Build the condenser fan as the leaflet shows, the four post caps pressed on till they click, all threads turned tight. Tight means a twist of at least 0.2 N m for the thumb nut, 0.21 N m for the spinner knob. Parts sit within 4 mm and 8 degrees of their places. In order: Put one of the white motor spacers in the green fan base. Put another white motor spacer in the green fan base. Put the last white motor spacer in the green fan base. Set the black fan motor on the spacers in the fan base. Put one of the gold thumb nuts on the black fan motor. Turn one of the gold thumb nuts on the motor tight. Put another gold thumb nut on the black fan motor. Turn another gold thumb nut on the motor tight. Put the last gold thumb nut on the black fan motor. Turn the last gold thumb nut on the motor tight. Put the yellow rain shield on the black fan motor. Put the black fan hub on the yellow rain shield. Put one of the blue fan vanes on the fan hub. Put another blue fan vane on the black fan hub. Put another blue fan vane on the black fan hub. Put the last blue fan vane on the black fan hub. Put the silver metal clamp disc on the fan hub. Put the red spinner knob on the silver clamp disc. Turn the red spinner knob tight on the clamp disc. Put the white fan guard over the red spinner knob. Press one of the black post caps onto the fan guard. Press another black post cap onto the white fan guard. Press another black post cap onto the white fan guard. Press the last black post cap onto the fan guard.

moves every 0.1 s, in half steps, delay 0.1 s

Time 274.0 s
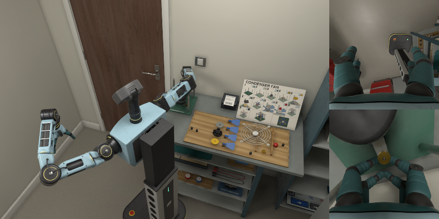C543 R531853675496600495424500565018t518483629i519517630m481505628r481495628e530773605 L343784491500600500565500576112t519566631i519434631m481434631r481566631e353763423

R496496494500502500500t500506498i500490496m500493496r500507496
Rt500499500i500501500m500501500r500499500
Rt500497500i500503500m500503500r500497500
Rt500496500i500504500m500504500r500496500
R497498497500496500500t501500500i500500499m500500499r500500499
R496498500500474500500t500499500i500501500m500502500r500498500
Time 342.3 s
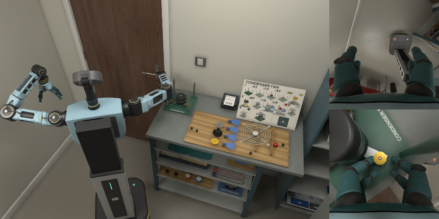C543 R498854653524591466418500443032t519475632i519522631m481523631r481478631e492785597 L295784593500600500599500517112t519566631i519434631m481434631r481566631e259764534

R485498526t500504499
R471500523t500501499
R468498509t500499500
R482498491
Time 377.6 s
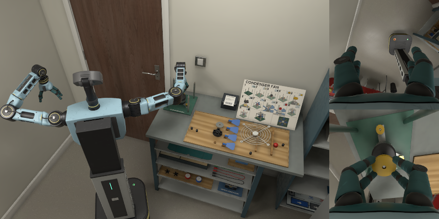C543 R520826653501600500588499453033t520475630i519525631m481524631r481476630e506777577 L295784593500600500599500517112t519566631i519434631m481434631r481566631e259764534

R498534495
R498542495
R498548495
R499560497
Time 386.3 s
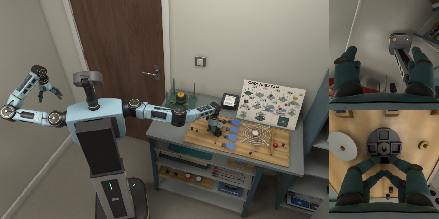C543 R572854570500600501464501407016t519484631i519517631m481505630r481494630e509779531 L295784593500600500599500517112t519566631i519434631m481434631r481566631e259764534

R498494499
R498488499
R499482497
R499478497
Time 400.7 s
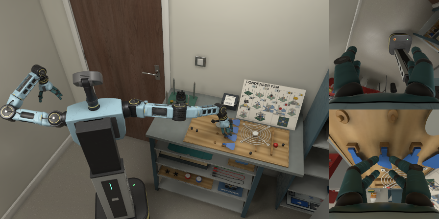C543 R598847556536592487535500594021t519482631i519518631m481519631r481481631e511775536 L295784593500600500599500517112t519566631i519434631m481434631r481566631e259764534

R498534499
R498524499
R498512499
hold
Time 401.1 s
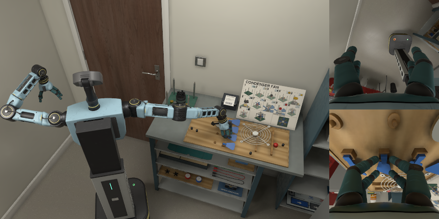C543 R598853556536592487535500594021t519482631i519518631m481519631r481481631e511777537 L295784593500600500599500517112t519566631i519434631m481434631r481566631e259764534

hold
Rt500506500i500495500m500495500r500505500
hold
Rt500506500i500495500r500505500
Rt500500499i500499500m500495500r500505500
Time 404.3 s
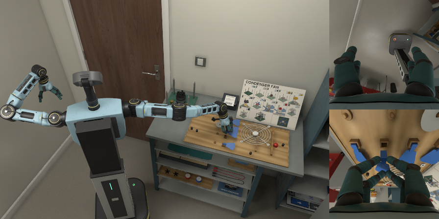C543 R598841556536592487535500594011t519486630i519513631m481511630r481497629e510772534 L295784593500600500599500517112t519566631i519434631m481434631r481566631e259764534

R498498499
hold
R497496501
R487492516500496500500
R472486536499490502500
R450476564501482503500
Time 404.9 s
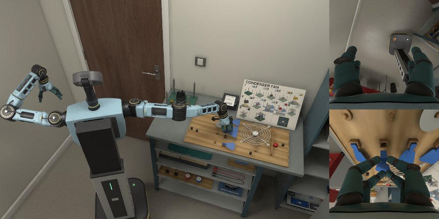C543 R598840557536593487534500594011t519486630i519513631m481511630r481497629e510771533 L295784593500600500599500517112t519566631i519434631m481434631r481566631e259764534

R434468588503474503500e491474475
R423462605503464503500e489476474
R418460611503458503500t500504499i500495498m500497499r500502499e492482482
R417460613502452505500i500494498m500496499r500503499e494486489
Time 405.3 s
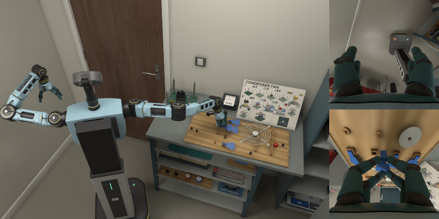C543 R587835572536593493519500598011t519486630i519513631m481511630r481497629e508767529 L295784593500600500599500517112t519566631i519434631m481434631r481566631e259764534

R418460611502450505500t500505498i500493497m500495498r500504498
R420460612501448507500i500492497m500494498r500505498
R421462610501446507500t500505498i500491497
R421462608501444507500
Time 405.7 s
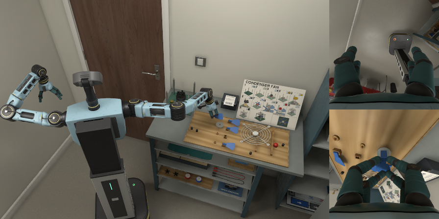C543 R574829591534594504491499600010t519487630i519513631m481510630r481497629e508765530 L295784593500600500599500517112t519566631i519434631m481434631r481566631e259764534

R422464606501442507500e509510525
R422462606501442507500
R424462607500442506500
R424462607500442506500
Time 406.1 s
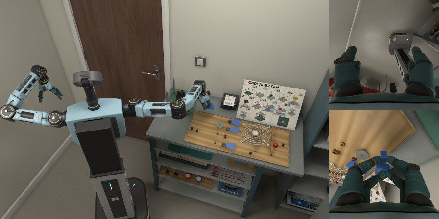C543 R561823609527595514460498591010t519487630i519513631m481510630r481497629e510766535 L295784593500600500599500517112t519566631i519434631m481434631r481566631e259764534

R424464607500442506500
R422464606500444506500
R421466608500444504500
R421468610498446504500t500504499i500493497m500496498r500503498
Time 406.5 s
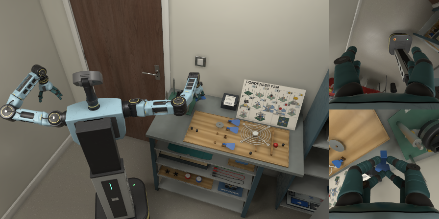C543 R548817627519596520432497574010t519487630i519513631m481510630r481497629e512768546 L295785593500600500599500517112t519566631i519434631m481434631r481566631e259764534

R420472612498448504500i500494498r500502499
R418480616498450504500t500503499i500495498m500498499
R416492615498454504500t500503499i500496499r500501500
R421512608498458504500t500502499m500499500
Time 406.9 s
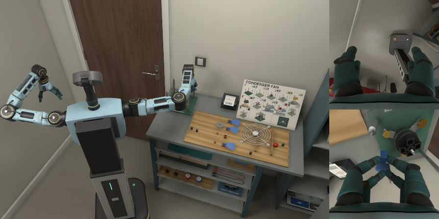C543 R535813646510597523414496550010t519486630i519513631m481510630r481497629e511772562 L295785593500600500599500517112t519566631i519434631m481434631r481566631e259764534

R429530594499466502500
R451546567499474502500t500503499i500494498m500497499r500502499
R470552537500482500500t500504499i500493498r500503499
R488540514t500505499i500492497m500495498r500504498
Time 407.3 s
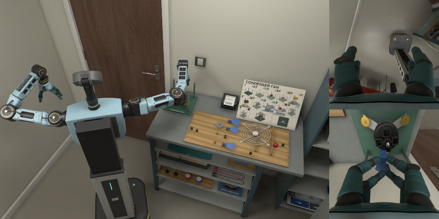C543 R524818661503597523406495533011t519486630i519513631m481510630r481496630e507776574 L295785593500600500599500517112t519566631i519434631m481434631r481566631e259764534

Rt500505498m500494497r500505497
R498506499m500495498r500504498
Rt500503499i500496498m500499499r500501499
Rt500502500i500496499m500499500
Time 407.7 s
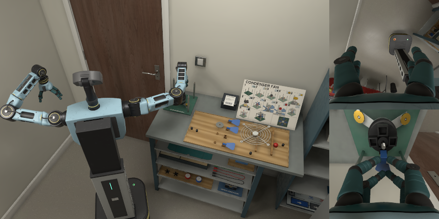C543 R524822663503597523405496530010t519487630i519513631m481509630r481497629e507776575 L295784593500600500599500517112t519566631i519434631m481434631r481566631e259764534

hold
Rr500501500
hold
R500498496500498500500
hold
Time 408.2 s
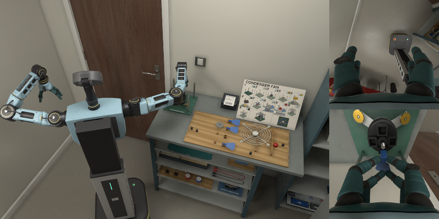C543 R523823663503597523405496530011t519486631i519513631m481510630r481496630e507776575 L295784593500600500599500517112t519566631i519434631m481434631r481566631e259764534

R499498497
R499500497503498499500
R499506497506496500500
R501510498509494499500
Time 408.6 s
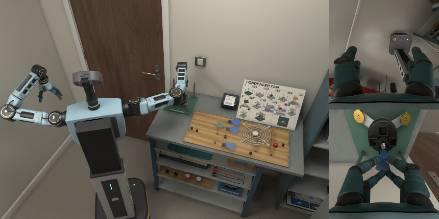C543 R523823663503597524404496529011t519486631i519513631m481510630r481496630e508776574 L295785593500600500599500517112t519566631i519434631m481434631r481566631e259764534

R501512498
R501510498
R500508500
R501504503
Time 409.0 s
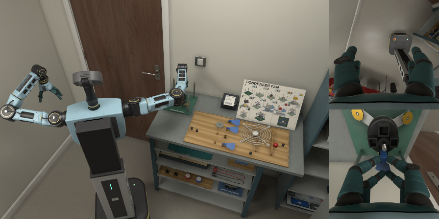C543 R524825663502596527404495527011t519486631i519513631m481510630r481496630e508776573 L295784593500600500599500517112t519566631i519434631m481434631r481566631e259764534

R500502504
R502502501503500499500
R500502496510500496500
R497504490519500495500
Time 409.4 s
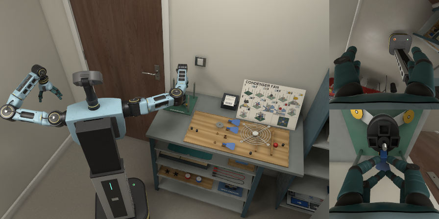C543 R524826664502596528404495526011t519486631i519513631m481510630r481496630e508776572 L295785593500600500599500517112t519566631i519434631m481434631r481566631e259764534

R495502485527500492500
R494502483530500491500
R495502485529500492500
R496502490524500495500t500504498i501494497m500497498r500503498e510490454
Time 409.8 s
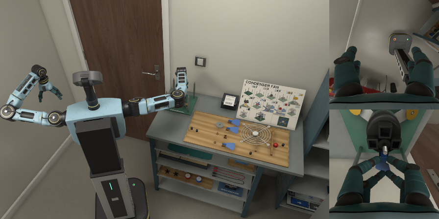C543 R524826662508591541404496526011t519486631i519513631m481510630r481496630e511772562 L295784593500600500599500517112t519566631i519434631m481434631r481566631e259764534

R497500492t500505498i501493497m500496498r500504498e504496476
Rt500503498i501496498m500499499r500501499
Rt500502499i501496499
Ri501496499
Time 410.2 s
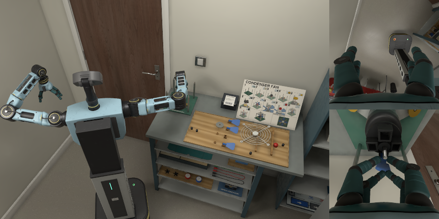C543 R523826662509587549404496526010t519487630i519513631m481510630r481496629e511772559 L295784593500600500599500517112t519566631i519434631m481434631r481566631e259764534

Ri501496499r500501500
hold
hold
hold
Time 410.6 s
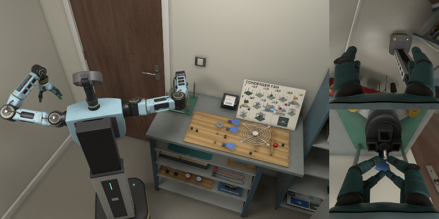C543 R523826661509587548403496526011t519486630i519513631m481510630r481496629e511772559 L295784593500600500599500517112t519566631i519434631m481434631r481566631e259764534

hold
hold
R500504496t500503499i501493498m500497499r500503499
R500508496t500504499i501493497m500496498r500504498
Rt500501499i500498499m500499499r500501499
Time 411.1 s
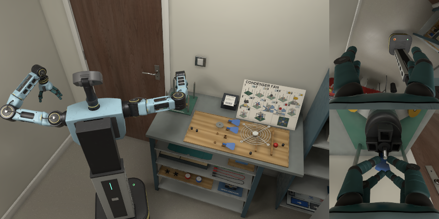C543 R523827661509587549403495526010t519486630i519513631m481510630r481496629e511772559 L295784593500600500599500517112t519566631i519434631m481434631r481566631e259764534

R499504497t500499500i500502500m500501500r500498500
Rt500497500i500504500m500504500r500496500
Rt500496500i500505500m500505500r500495500
Rt500496500
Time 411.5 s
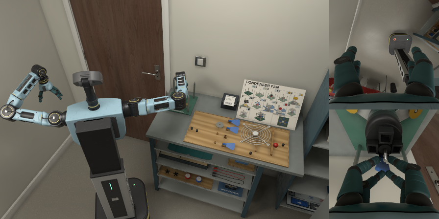C543 R523828661509587548403495526015t519485630i519515631m481512629r481494629e511772559 L295784593500600500599500517112t519566631i519434631m481434631r481566631e259764534

Rt500499500m500504501r500490501
Rt500500501m500503502r500490502
Rt500500501m500503502
Rr500495501
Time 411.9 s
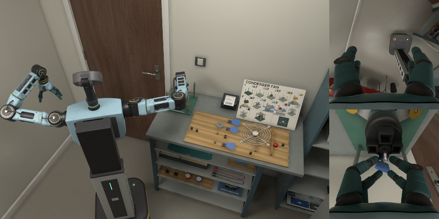C543 R523828661509587548403495526020t519482631i519519631m481516630r481485630e511772559 L295784593500600500599500517112t519566631i519434631m481434631r481566631e259764534

hold
Rm500501500
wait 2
R500476496
R500452494
